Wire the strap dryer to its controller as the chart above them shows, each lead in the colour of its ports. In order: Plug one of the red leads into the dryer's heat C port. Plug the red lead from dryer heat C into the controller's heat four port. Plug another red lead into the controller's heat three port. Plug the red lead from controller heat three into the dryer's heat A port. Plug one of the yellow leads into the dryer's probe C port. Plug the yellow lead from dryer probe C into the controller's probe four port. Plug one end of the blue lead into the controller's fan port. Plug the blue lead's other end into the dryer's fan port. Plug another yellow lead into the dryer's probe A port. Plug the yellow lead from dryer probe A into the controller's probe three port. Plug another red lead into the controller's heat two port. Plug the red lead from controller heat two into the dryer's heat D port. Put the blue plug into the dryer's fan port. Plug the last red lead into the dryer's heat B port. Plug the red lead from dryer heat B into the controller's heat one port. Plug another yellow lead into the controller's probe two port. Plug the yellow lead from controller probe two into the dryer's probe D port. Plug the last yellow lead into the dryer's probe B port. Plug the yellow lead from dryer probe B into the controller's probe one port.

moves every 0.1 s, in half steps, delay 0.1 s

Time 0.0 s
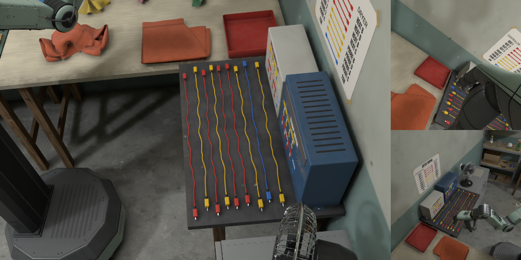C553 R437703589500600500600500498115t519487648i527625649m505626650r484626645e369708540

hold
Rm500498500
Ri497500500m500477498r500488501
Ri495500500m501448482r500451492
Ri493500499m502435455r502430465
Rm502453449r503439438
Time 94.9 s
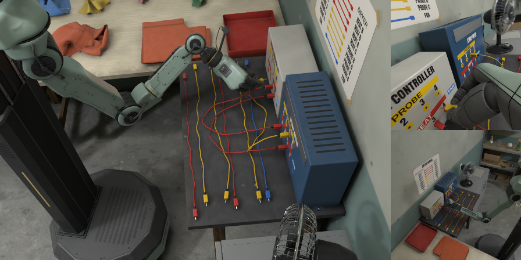C553 R537772512572566519524501403000t520542649i522569650m508554576r486551567e420776493

R513494494499526502500
R514498497499518502500
R518504497
R515504498500502500500
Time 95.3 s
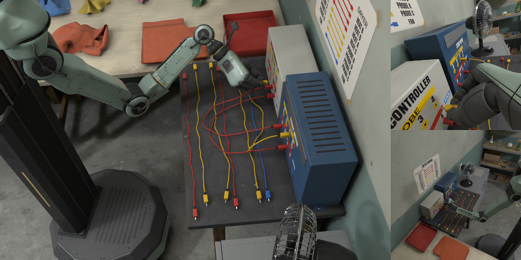C553 R540771510574567506507501400000t520542649i522569650m508554576r486551567e425772497

R507502497500502500500
hold
hold
hold
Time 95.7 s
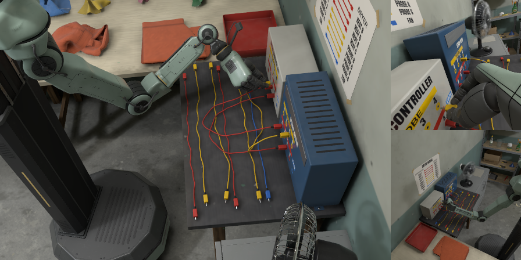C553 R541772509574567505506501400000t520542649i522569650m508554576r486551567e426771497

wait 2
R501498503501508498500
R501498505499518497500
R501498505499520497500
R501500505501516498500
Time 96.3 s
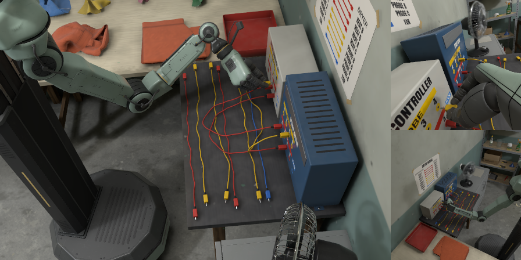C553 R542771510575566499498500400000t520542649i522569650m508554576r486551567e429768500

R501498503500508500500
hold
R500500500500500500500
R500500500
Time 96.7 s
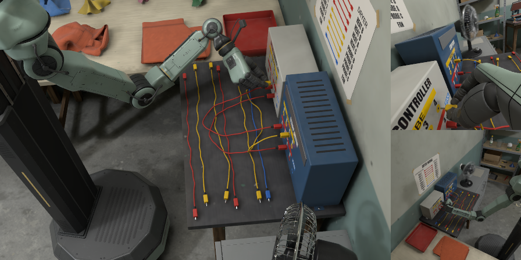C553 R542771510575566494492501400000t520542649i522569650m508554576r486551567e430767502

hold
hold
R503500499501502498500t502524491i504478491
R504500500499504497500t503530488i505472488
R507500500499504497500t503531488i504471487
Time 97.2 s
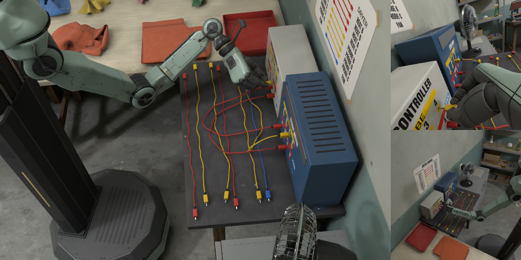C553 R542772510576565493491501400000t520542649i524569651m508554576r486551567e430767502

R509498501
R509498501t504530488
R507500500i504470486
R509500501i504470486
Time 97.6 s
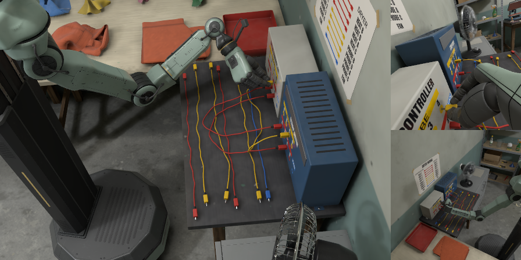C553 R544771510576564493490501401000t519543649i523569651m508554576r486551567e431766502

R509502501
hold
R506502501
hold
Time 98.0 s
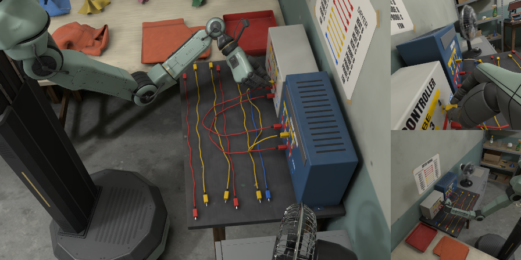C553 R545771510576564493490501401000t519543649i523569651m508554576r486551567e432765503

hold
R506502501499500497500
R508504502501500494500
R510504503501498494500t506530488
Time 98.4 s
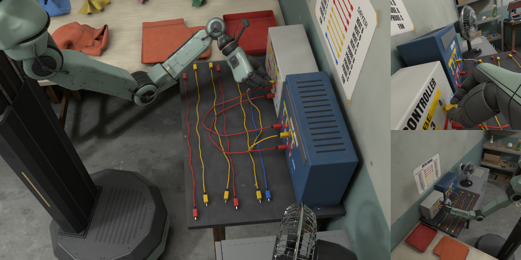C553 R545771511578562492489501401000t518543649i522569651m508554576r486551567e432765503

R512504503
hold
hold
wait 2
R512504500499500497500
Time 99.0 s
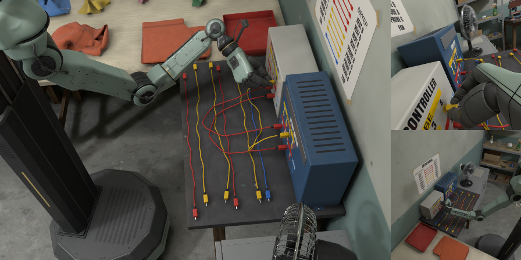C553 R545771511579562493490501401000t519543649i522569651m508554576r486551567e432765503

R514506499501500494500
hold
R514506499t508529488
hold
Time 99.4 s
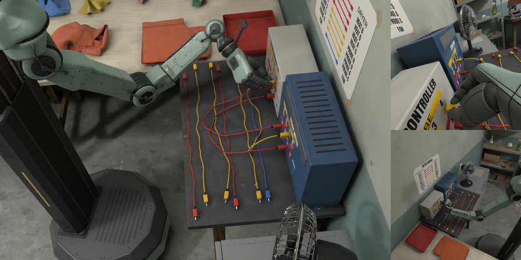C553 R546771510580559493489502401000t518543649i522569651m508554576r486551567e431766502

hold
R511504502
hold
R510504499
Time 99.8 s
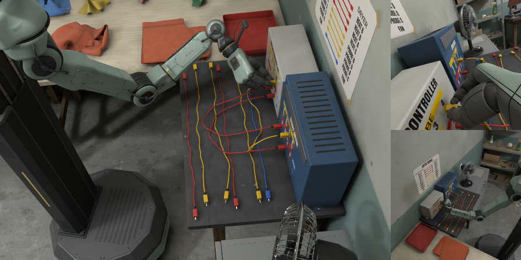C553 R546771511580559493490502401000t519543649i522569651m508554576r486551567e432766502

R511504497
R514504497
hold
R515504498
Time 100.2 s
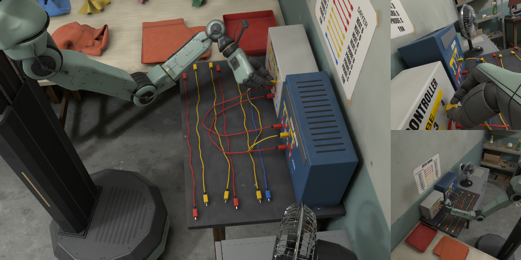C553 R546771510580559493490502401000t519543649i522569651m508554576r486551567e432765502

R515506498
Rt504530488
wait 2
R511506497t502515495i502484494
R508506498t501500500i500499500
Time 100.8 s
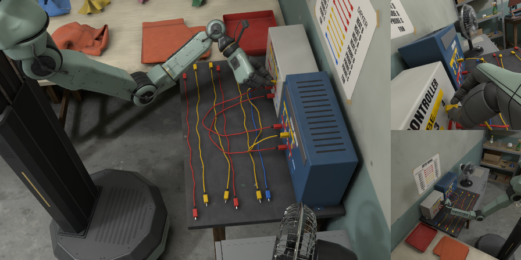C553 R547771511580559493490502401000t518543648i522569651m508554576r486551567e432765502

Rt500499500i500501500
R505506499t501500500
R500504500t501500500i500501500
R494498499i500501500
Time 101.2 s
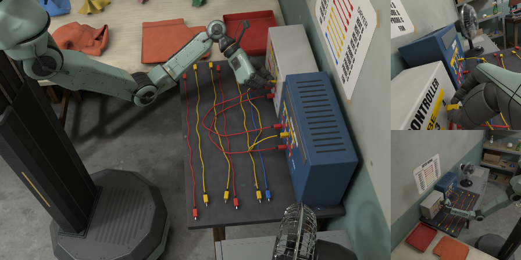C553 R548772510580559493490502401003t517540649i522571651m508554576r486551567e432765502

R491484499t501496500i500505500m500500501r500500501
R488472500500496500500t501495499i499506499m500500502r500498506
R485466502500486500500t502496499i499504499m500499509r500497508
R484468504499476502500t501499500m500499506r500497508
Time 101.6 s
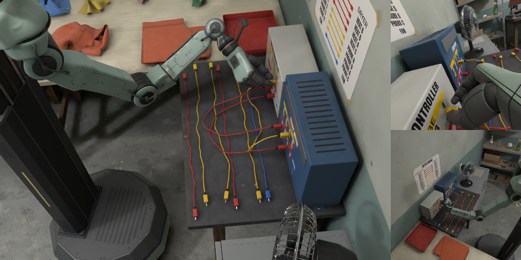C553 R545768510580560495493502400009t519536649i522575650m508553577r486550571e430767501

R485470510499468502500m500497506r500499506
R486480515499464502500m500498505r500500504
R489492519499464502500t500501500
R491500523500464500500r500500502
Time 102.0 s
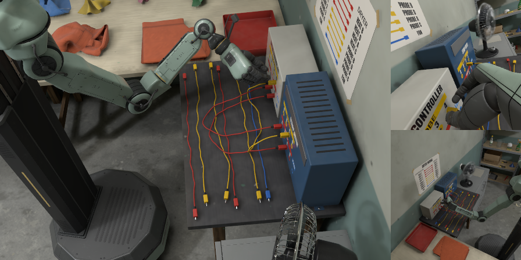C553 R542762514578561515517502402008t519536649i521576650m508550586r486548578e424773496

R492508528502462501500m500501502r500500501
R491516530501462503500
R492522533499462502500
R492526537499464502500m500501501
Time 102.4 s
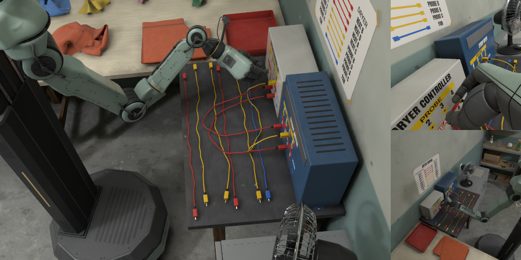C553 R540765522569562536545502411008t519536649i521576650m508551588r486548580e419777491

R491530539499464502500m500501501
R491532539500462500500
R489536538500462500500
R489536538499462502500
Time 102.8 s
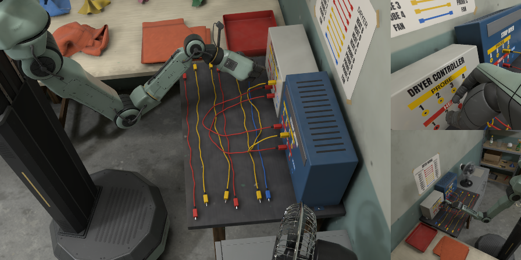C553 R537772531556563553568501427009t519536649i521576650m508552589r486548580e414780487

R488536539499462502500
R489536538499462502500
R488536535499464502500
R489534533499464502500
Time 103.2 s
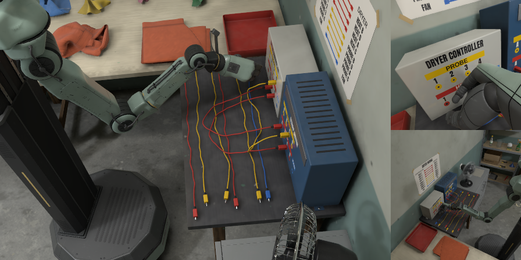C553 R534779540538565566586501449009t519536649i521576650m508552589r486548580e412781484

R491532530499462502500
R493528526499462502500
R497528521499462502500
R500526519499464502500
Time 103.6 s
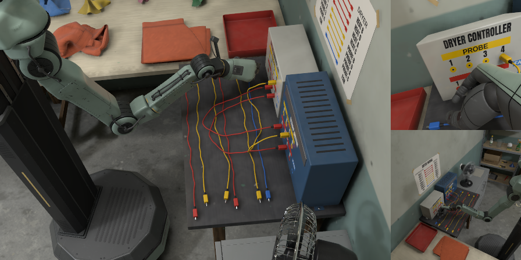C553 R531786547517566573597502475009t519536649i521576650m508552589r486548580e415780482

R503520514499470502500
R505516508499476502500
R505514503500484500500
R504510500500492500500
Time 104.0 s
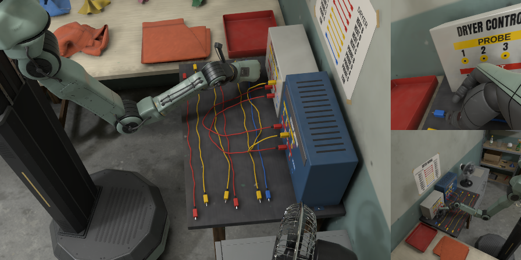C553 R531790550501567574600502497009t519536649i521576650m508552589r486548580e420778481

R503508499
hold
hold
hold
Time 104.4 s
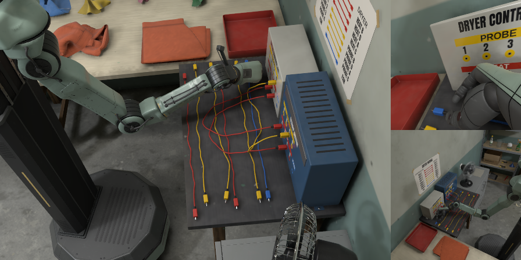C553 R531792550499567574600502499009t519536649i521576650m508552589r486548580e421778481

R499500513
R499504529500498500500
R501510540
R502516543500498500500
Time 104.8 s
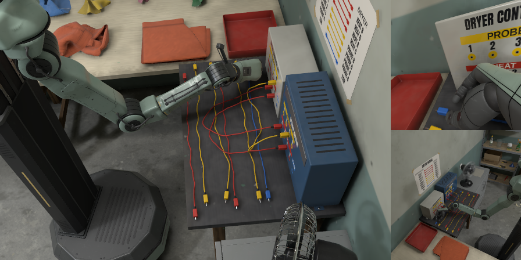C553 R531793556499567574600502500009t519536649i521576650m508552589r486548580e422777483

R499522532
R498522520
R499518509500500500500
R501512503
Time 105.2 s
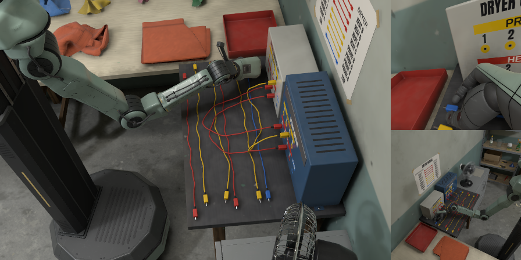C553 R531797561498567574600503501009t520536649i521576650m508552589r486548580e422776485

R500508500
hold
Rt499504499i500497499
Rt500510498i501492498m500500497r500500497
Rt500515495i502487496m500500496r500500496
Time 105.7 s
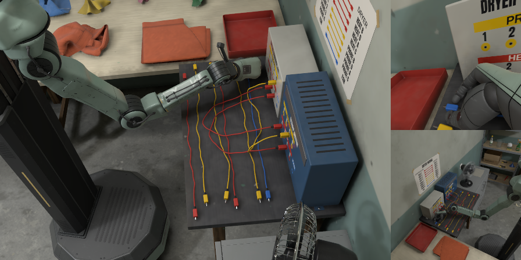C553 R531798561498567574600502501007t521537649i521575649m508552589r486548580e422776485

Rt500516495i502487496
Ri502488496m500500496r500500497
Rm500500496r500500497
Rm500500496r500500497
